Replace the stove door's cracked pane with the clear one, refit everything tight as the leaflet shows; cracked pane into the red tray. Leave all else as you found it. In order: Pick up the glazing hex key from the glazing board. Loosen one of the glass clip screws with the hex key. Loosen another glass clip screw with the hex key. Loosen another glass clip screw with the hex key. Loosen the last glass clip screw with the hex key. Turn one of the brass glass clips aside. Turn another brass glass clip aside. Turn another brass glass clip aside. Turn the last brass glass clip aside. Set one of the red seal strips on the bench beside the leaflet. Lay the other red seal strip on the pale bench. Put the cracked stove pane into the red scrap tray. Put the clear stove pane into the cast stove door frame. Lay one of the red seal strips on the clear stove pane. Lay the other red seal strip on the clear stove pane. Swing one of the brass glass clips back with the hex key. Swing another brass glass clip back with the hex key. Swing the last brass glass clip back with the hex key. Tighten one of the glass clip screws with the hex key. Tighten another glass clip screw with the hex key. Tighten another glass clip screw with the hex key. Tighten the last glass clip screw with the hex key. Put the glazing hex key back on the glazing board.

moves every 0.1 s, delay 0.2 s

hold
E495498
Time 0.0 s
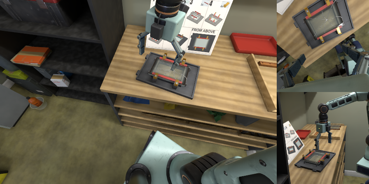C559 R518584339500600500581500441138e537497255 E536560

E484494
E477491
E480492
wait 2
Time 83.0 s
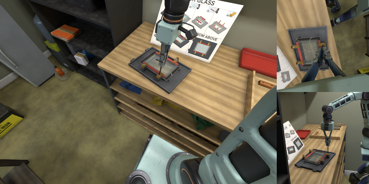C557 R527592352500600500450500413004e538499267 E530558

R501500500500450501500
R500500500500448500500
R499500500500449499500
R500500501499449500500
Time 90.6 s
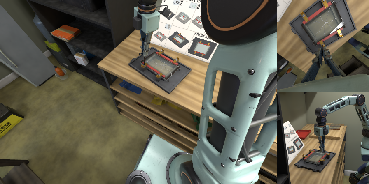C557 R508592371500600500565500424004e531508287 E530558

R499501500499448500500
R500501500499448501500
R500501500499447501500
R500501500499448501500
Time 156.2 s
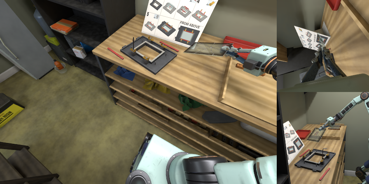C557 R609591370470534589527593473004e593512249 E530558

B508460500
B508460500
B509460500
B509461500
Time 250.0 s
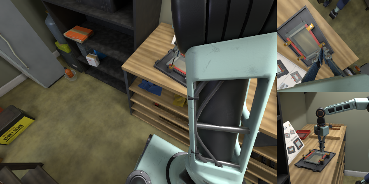C557 R547592367499600500405500469004e518510285 E530558

R499501501499531499500
hold
hold
R500501500500500501500
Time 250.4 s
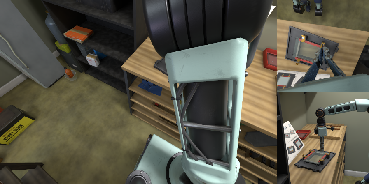C557 R547592368501600500401501516004e514512286 E530558

hold
R500500501
R500496501
R500492500500496500500
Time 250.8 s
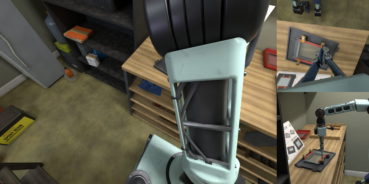C557 R547592368500600500401500516004e514512287 E530558

R499493499501477500500
R499498499501457500500
R500500500500448500500e512494497
R501499500500445500500
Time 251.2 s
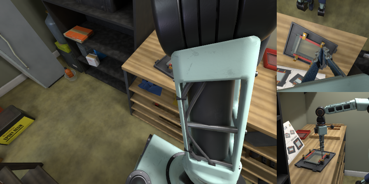C557 R546590367500600500401500483004e517510285 E530558

R500500500500445500500
R501500500500446501500
R500500500500445501500
R500499500500446501500
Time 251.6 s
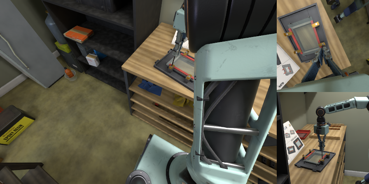C557 R546590367500600500445500416004e523508284 E530558

R500500499501447500500e508497497
R500500499501446500500
R500500499500446500500
R501500500500446500500
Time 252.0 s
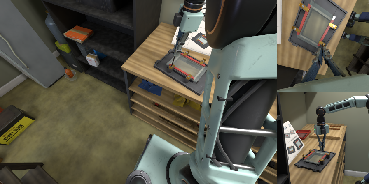C557 R546590367500600500524500403004e528506282 E530558

R500500500500446500500
R500500500500447500500
R500500500500446500500
R501500500500446500500
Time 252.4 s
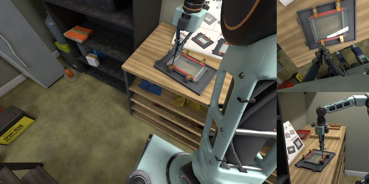C557 R546590367500600500587500451004e532505281 E530558

R501500500500445500500
R500500500500445500500e504500501
R500500500500446500500
R500500500500446500500
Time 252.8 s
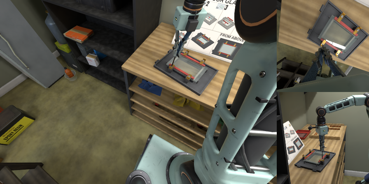C557 R547590367500600500596500530004e535505281 E530558

R501500501500446500500
R501500501500445501500
R499500500500445500500
R499500500500447500500
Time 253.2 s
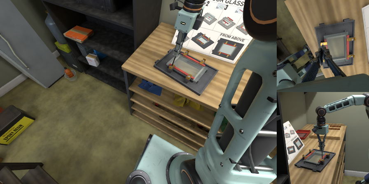C557 R547590367500600500543500590004e538505281 E530558

R499500500500446500500
R501500501500449501500
R500500500500467500500
R500500500
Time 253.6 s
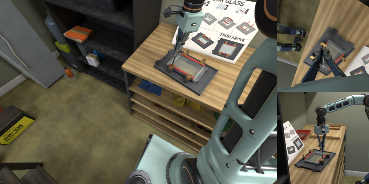C557 R547590368500600500466500594004e541505281 E530558

hold
R500500500500500500500
R500500500
R500501500
R500503500
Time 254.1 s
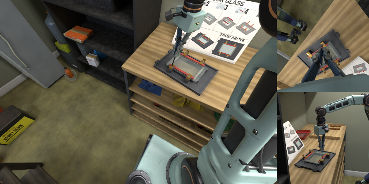C557 R547590368500600500457500590004e542505281 E530558

R500506500
R500507500500501500500
R500504500500508500500e496500501
R500502500500517500500e494500500
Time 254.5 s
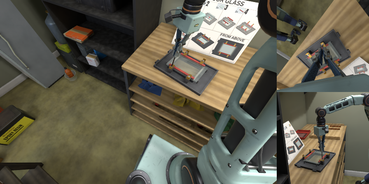C557 R547592368500600500458500591004e542505281 E530558

R500502500500533500500
R500502500500546500500
R500502500500553500500
R500502499500554500500
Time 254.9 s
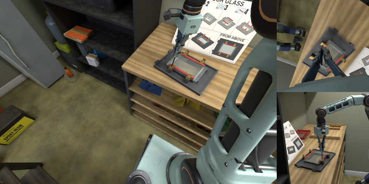C557 R547592368500600500502500600004e539505282 E530558

R500502499500554500500
R500502499500554500500
R500502500499555500500e490502503
R500502500499554500500
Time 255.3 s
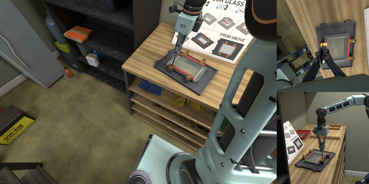C557 R547592367500600501574500568004e537505281 E530558

R499501500499554499500
R499501500500554499500
R500501500500555500500
R500501500500554500500
